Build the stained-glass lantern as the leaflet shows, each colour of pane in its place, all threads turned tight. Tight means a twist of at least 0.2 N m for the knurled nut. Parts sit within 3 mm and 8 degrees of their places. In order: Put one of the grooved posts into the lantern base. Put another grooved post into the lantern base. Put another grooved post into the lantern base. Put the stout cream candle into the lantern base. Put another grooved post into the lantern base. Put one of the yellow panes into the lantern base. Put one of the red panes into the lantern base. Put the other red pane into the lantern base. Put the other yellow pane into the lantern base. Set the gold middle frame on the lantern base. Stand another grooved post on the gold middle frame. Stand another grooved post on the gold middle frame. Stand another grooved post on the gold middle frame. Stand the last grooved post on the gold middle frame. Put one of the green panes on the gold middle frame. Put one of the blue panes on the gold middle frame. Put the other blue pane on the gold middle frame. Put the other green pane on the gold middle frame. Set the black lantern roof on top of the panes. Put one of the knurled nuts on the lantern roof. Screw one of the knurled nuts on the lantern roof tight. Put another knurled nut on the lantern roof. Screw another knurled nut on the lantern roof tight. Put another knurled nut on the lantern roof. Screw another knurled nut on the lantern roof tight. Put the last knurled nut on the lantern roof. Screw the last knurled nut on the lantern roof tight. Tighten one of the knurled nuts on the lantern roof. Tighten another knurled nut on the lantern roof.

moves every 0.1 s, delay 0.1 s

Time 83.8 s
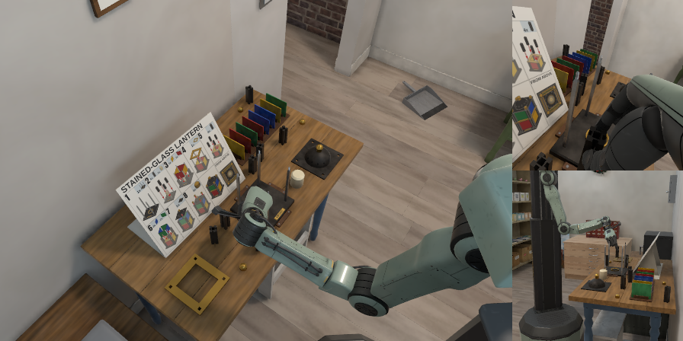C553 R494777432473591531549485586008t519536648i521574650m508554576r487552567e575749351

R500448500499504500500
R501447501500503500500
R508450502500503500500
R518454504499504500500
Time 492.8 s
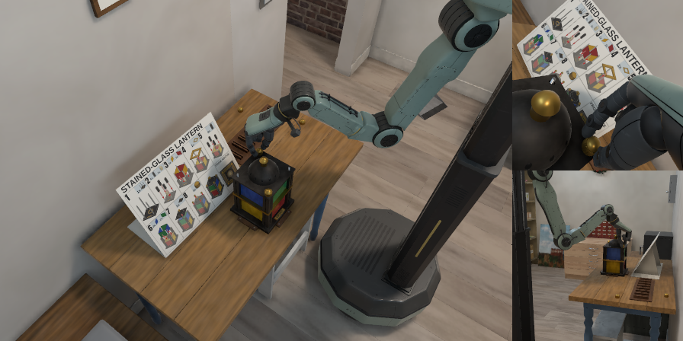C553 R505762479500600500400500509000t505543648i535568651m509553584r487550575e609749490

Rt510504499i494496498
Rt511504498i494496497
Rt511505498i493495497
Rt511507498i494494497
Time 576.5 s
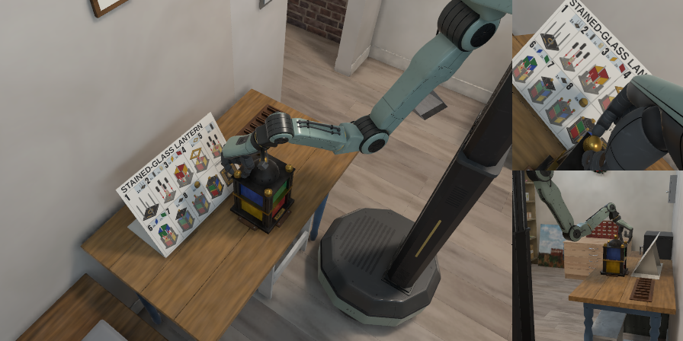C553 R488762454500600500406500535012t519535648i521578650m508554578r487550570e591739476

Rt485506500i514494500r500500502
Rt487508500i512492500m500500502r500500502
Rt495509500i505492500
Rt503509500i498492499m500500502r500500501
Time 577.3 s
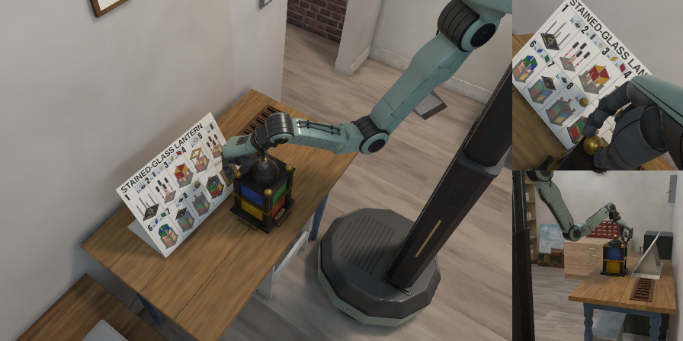C553 R488762454500600500406500535000t504544648i534568650m508554582r487550574e591739476

Rt510504499i496496498
Rt511504499i495496498
Rt512505498i494496497
Rt511506498i493495497
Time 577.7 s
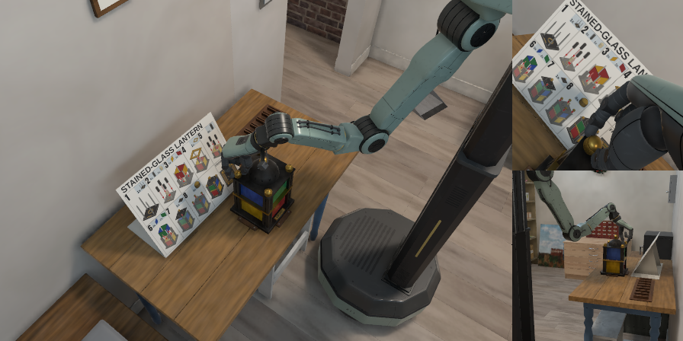C553 R488762454500600500406500535003t508540648i531571650m508554583r487550575e591739476

Rt511507498i494493498
Rt509509498i495492498r500500501
Rt504500500i497500500
Rt502498499i499503499
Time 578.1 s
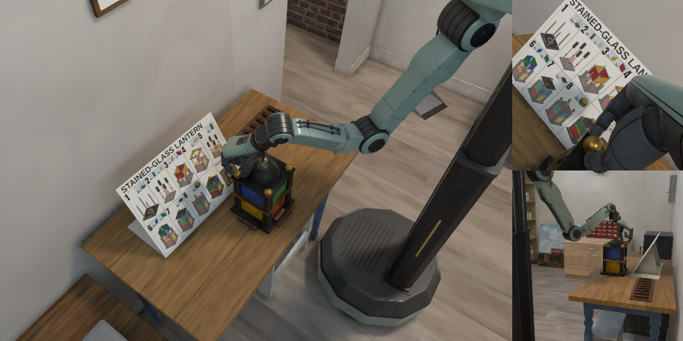C553 R488762454500600500406500535009t517537649i522575650m508554583r487550575e591739476

Rt501496499i500504499
Rt498497500i503503500
Rt492500500i509500500
Rt486505500i513496500
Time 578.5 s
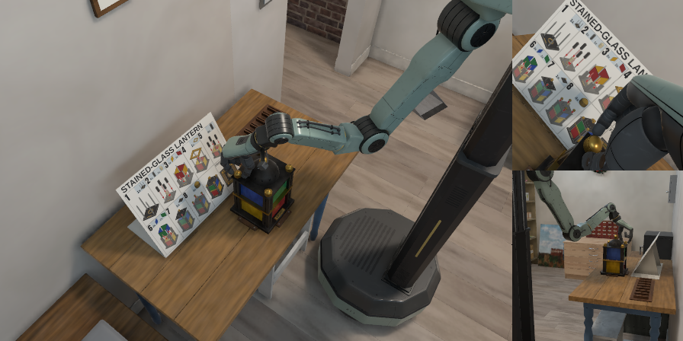C553 R488762454500600500406500535014t518533648i522579649m508554583r487550576e591739476

Rt486508500i513492500
Rt492509500i508492500
Rt500509499i501492499
Rt506509499i496491498
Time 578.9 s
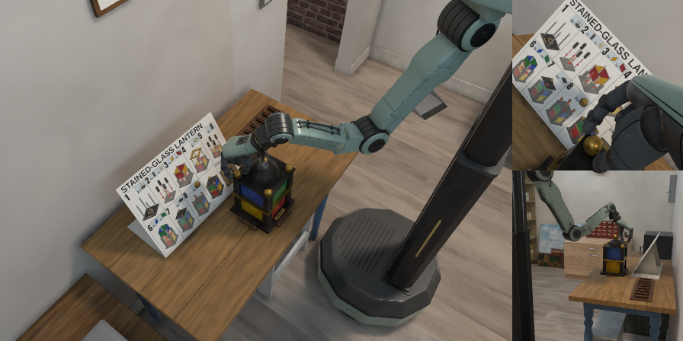C553 R488762454500600500406500535004t502540649i538572650m508554583r487550576e591739476

Rt508509499i494491498
Rt508505500i496495499
Rt508504500i496496499
R500500500501500500500t509504499i495496498
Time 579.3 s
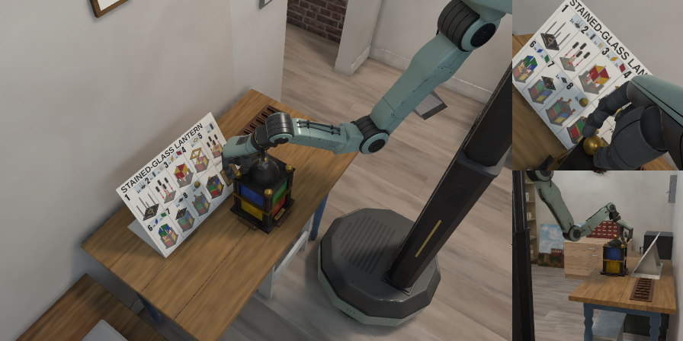C553 R488762454500600500406500535000t504544648i535568650m508554583r487550576e591739476

Rt510504499i494496498
Rt511505498i494496497
Rt512506498i494495497
Rt511507497i494494497
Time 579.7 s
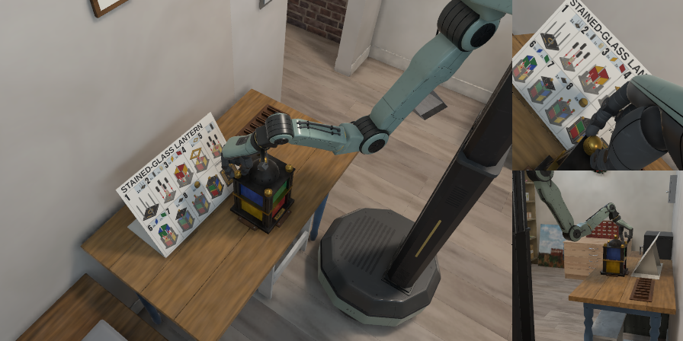C553 R488762454500600500406500535005t509539648i529572650m508554583r487550576e591739475

Rt510508498i495493498
Rt508509498i497492498
Rt503499500i498502500
Rt501496500i499504500
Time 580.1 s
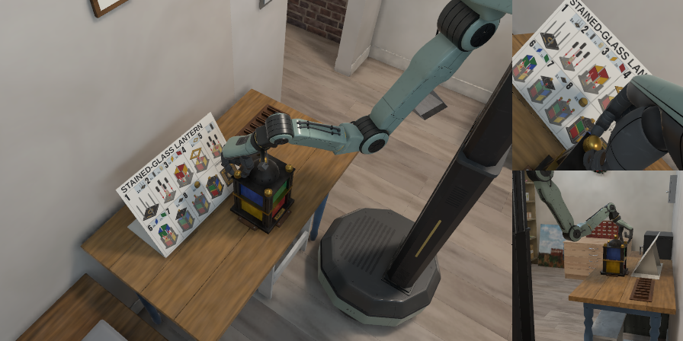C553 R488762454500600501406500535009t518537649i522575650m508554583r487550576e591739475

R500500500t499496500i501504500
Rt494498500i506502500
Rt488503500i512498500
Rt485507500i514493500
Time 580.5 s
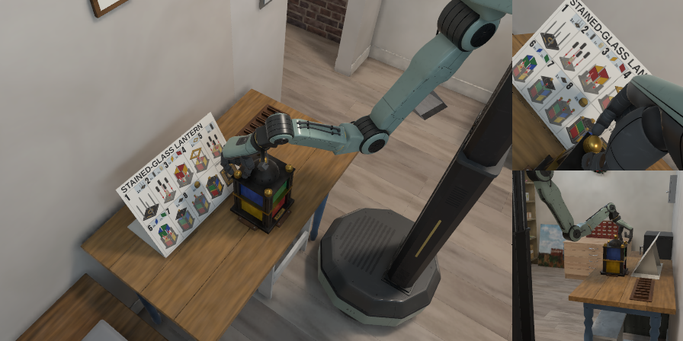C553 R488762454500600501406500535015t517533649i523579650m508554583r487550576e591739475

Rt489509499i510491499
Rt496509499i503492499
Rt504509499i497492498
Rt508509499i495491498
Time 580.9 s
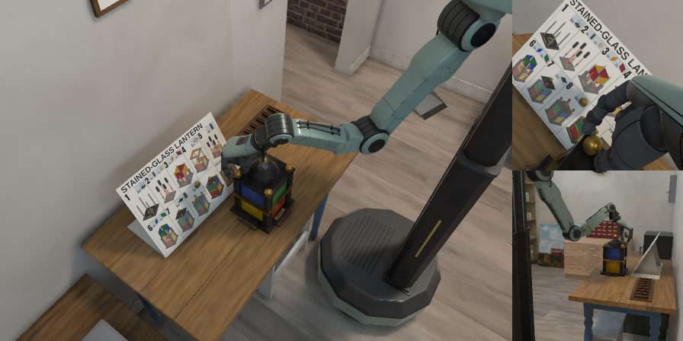C553 R488762454500600501406500535001t502542648i537570649m508554583r487550576e591739475

Rt509505500i496494499
Ri496495499
Rt509504500i496496498
Rt509504499i495496498
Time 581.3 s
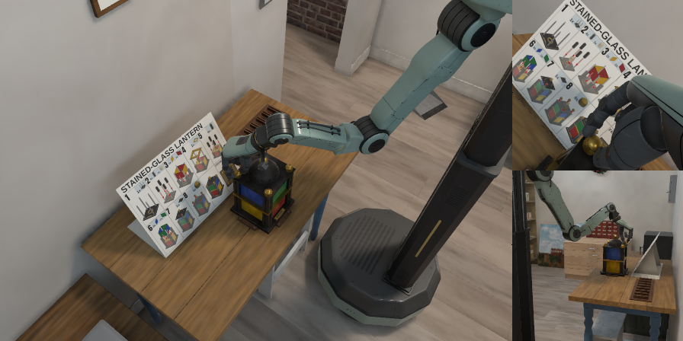C553 R488762454500600500406500535000t505543648i534569650m508554583r487550576e591739475

Rt511504498i494496497
Rt511505498i493495497
Rt512506498i494495498
Rt511508498i495493498
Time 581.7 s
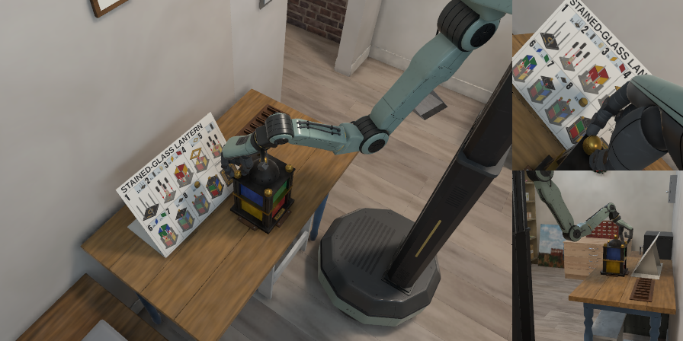C553 R488762454500600500406500535006t510539648i528573650m508554583r487550576e591739475

Rt510509498i496493498
Rt504500500i497501500
Rt502497500i499503500
Rt501496499i500504499
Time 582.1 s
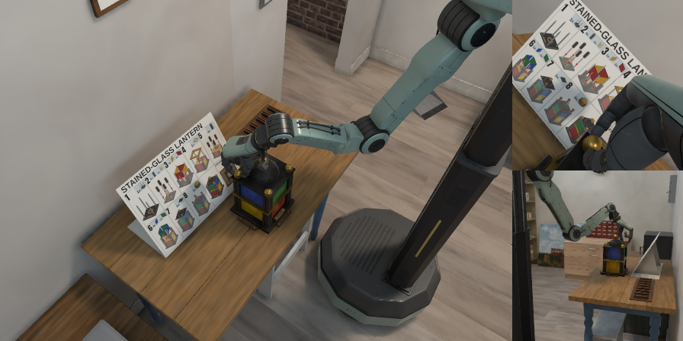C553 R488762454500600501406500535009t518536649i521576650m508554583r487550576e591739475

Rt497497499i503503499
Rt490501500i509500500
Rt485506500i514495500
Rt486509500i513492500
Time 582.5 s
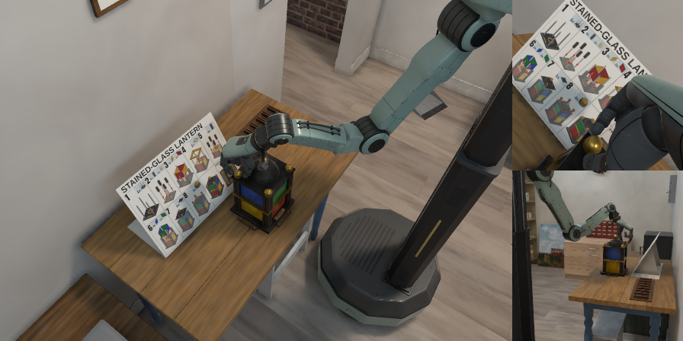C553 R488762454500600500406500535015t514533648i525579649m508554583r487550576e591739475

Rt494508500i507492500
Rt502508499i500492499
Rt507509499i495491498
Rt507509499i494491498
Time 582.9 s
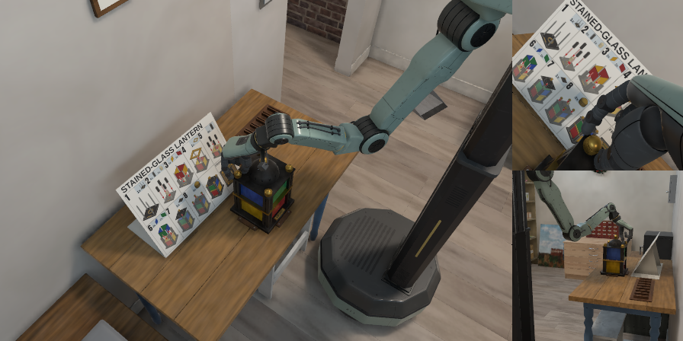C553 R488762454500600501406500535000t503543648i537570649m508554583r487550576e591739475

Rt508505500i496495499
Rt508504500i496496499
Rt509504499i495496498
Rt510504499i494496498
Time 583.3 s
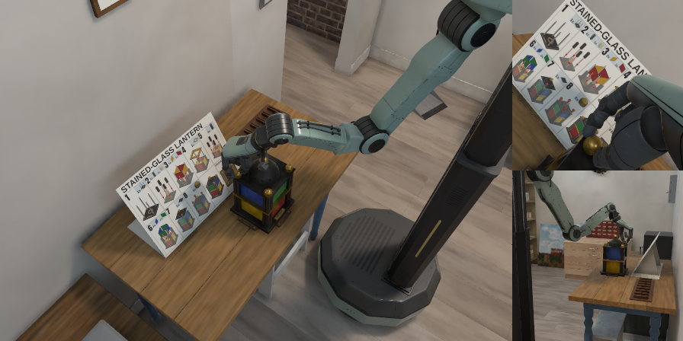C553 R488762454500600500406500535000t505543648i534569650m508554583r487550576e591739475

Rt511505498i494496497
Rt512506498i494495497
Rt511507497i494494497
Rt510508498i495493498
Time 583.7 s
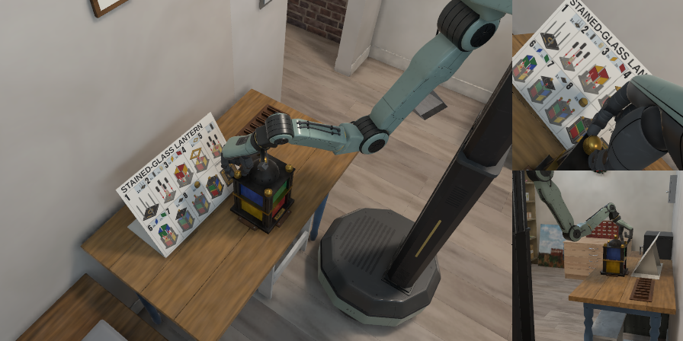C553 R488762454500600500406500535007t511538648i527574650m508554583r487550576e591739475

Rt508509498
Rt503498500i499502500
Rt501496500i500505500
Rt499496500i502504500
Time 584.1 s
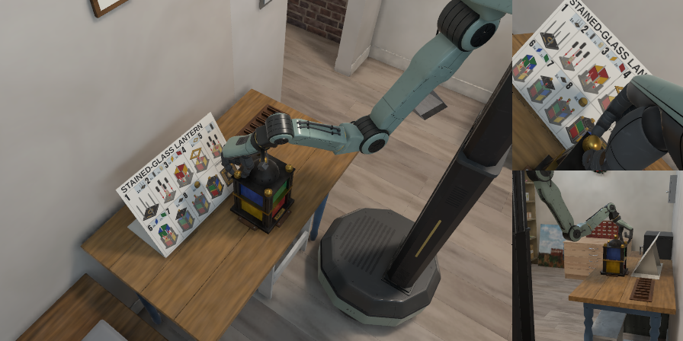C553 R488762454500600501406500535010t519536649i521576650m508554583r487550576e591739475

Rt493499500i507501500
Rt486504500i512496500
Rt485508500i514493500
Rt490509499i509492499
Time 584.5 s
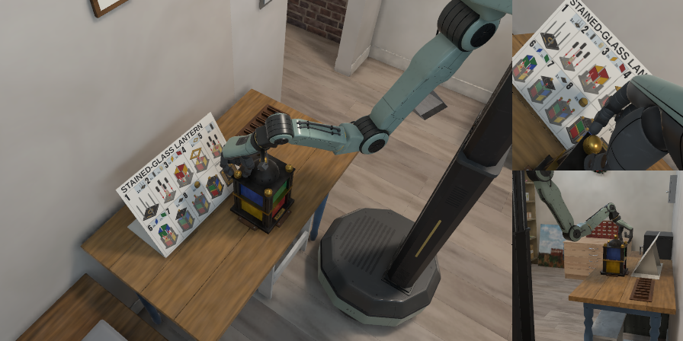C553 R488762454500600501406500535013t511534649i529578650m508554583r487550576e591739475

Rt498509499i502492499
Rt505509499i496491498
Rt508509499i494491498
Rt508505500i496495499
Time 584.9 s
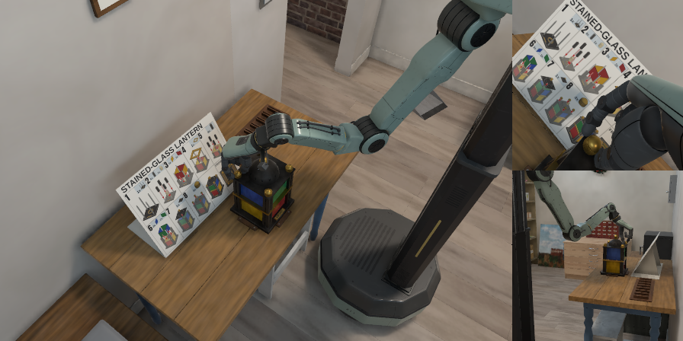C553 R488762454500600501406500535000t503544648i536568649m508554583r487550576e591739475

Rt508504500i496495499
Rt509504499i496496498
Rt510504499i495496498
Rt511504498i494496497
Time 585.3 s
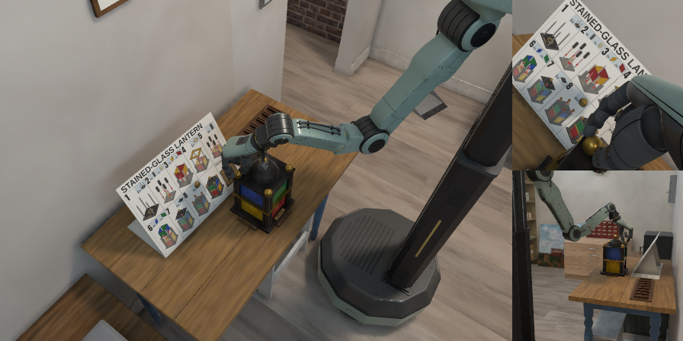C553 R488762454500600500406500535000t506542648i533570650m508554583r487550576e591739475

Rt512505498i494495497
Rt512506498i494494498
Rt511508498i495493498
Ri496492498
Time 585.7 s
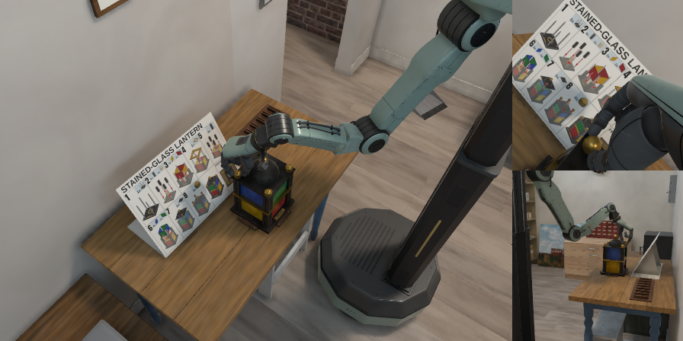C553 R488762454500600501406500535008t513537648i526574650m508554583r487550576e591739475

Rt503500500i497501500
Rt501496500i499504500
Ri501504499
Rt496498499i505502499
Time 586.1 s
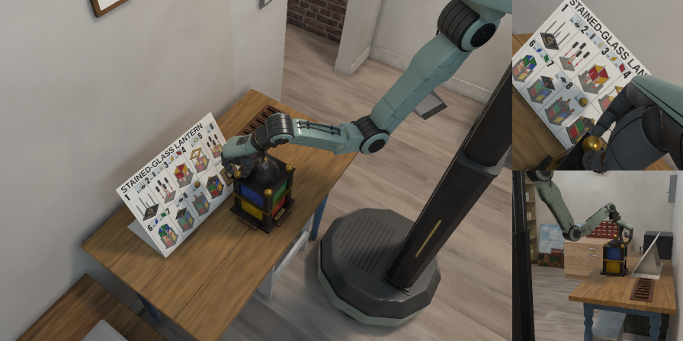C553 R488762454500600501406500535011t518535649i521577650m508554583r487550576e591739475

Rt489502500i510499500
Rt485506500i514494501
Rt487508500i512492500
Rt495509499i505492499
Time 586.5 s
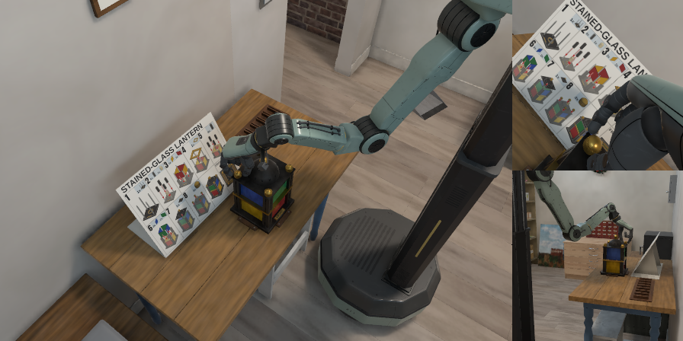C553 R488762454500600500406500535011t508535649i532577650m508554583r487550576e591739475

Rt503509499i498492498
Rt508509499i495491498
Rt508506500i495494499
Rt508505500
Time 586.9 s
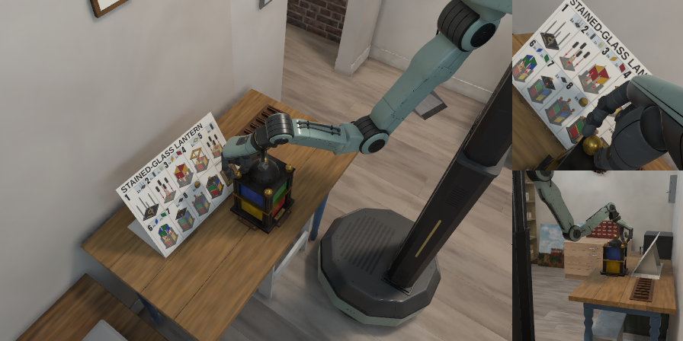C553 R488762454500600501406500535000t504544648i536568649m508554583r487550576e591739475

Rt508504499i496496498
Rt509504499i495496498
Rt510504499i494496498
Rt511505499i494496498
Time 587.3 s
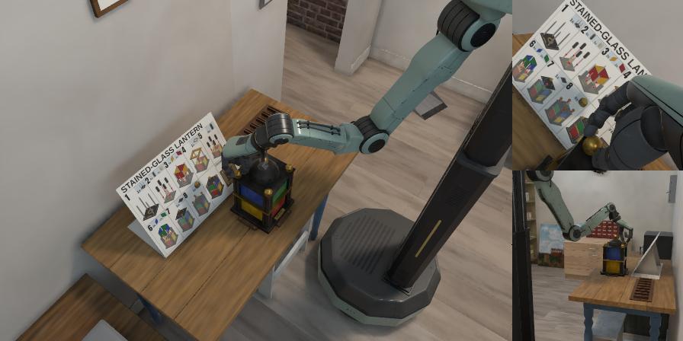C553 R488762454500600500406500535002t506542648i532570650m508554583r487550576e591739475

Rt512506498i494495497
Rt511507497i494494497
Rt510508497
Rt505500500i497500500
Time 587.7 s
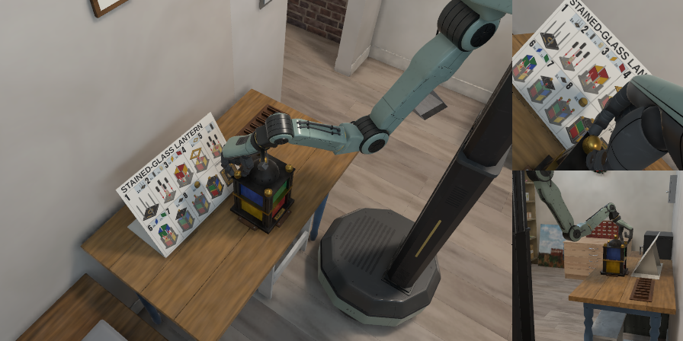C553 R488762454500600501406500535008t515537648i524575650m508554583r487550576e591739475

Rt502498500i499503500
Rt501496500i499505500
Rt498497500i502503500
Rt492500500i509500500
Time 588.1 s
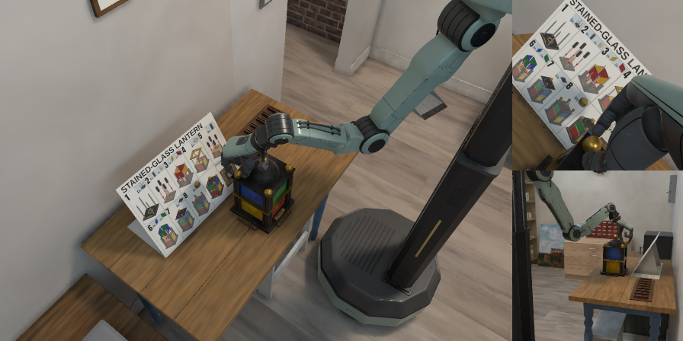C553 R488762454500600500406500535013t519534648i521578650m508554583r487550576e591739475

Rt486505500i513495500
Rt486509500i514492500
Rt492509500i508492500
Rt500509499i501492499
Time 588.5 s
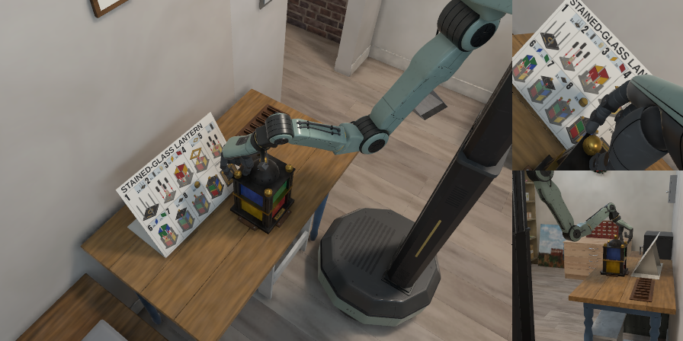C553 R488762454500600500406500535008t505537649i535575650m508554583r487550576e591739475

Rt506509499i495491498
Rt508508499i494491498
Rt508505500i496495499
Rt508504500i496496498
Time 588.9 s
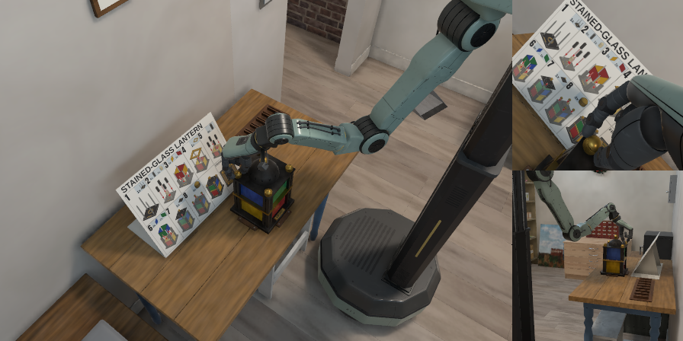C553 R488762454500600500406500535000t504544648i535568650m508554583r487550576e591739475

Rt509504499i495496497
Rt510504498i494496497
Rt511505498i494496498
Rt511506498i494495498
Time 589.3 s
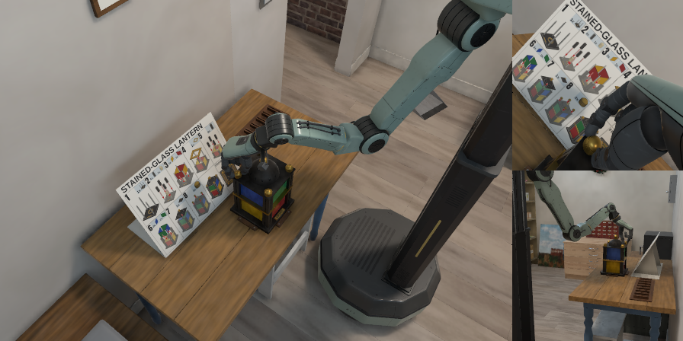C553 R488762454500600500406500535003t507541648i531571650m508554583r487550576e591739475

Rt511507498i494494498
Rt510508498i495493498
Rt509509498
Rt503499500i498502500
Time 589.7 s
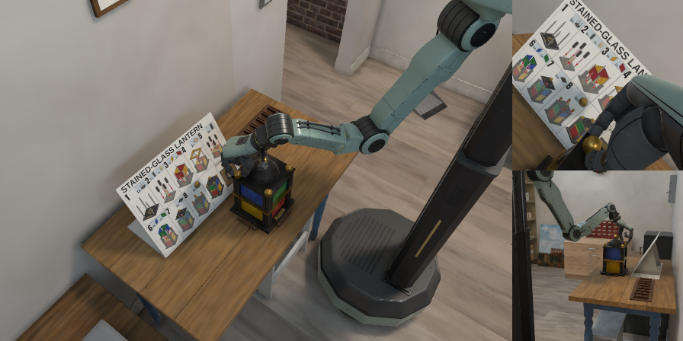C553 R488762454500600501406500535009t516537649i523575650m508554583r487550576e591739475

Rt501496499i499504499
Rt500496499i501504499
Rt494498500i506502500
Rt488503500i512498500
